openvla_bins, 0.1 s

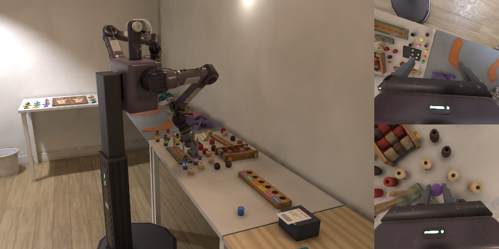R 51 148 1904, 46 87 19, -17 29 -94, 28. L -224 -325 2260, 0 96 30, -54 -25 80, 110. Base. Camera 809, 0 -95 -30

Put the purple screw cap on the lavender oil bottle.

127 128 128 129 125 137 2 128 128 128 128 128 128 255 128 128 128
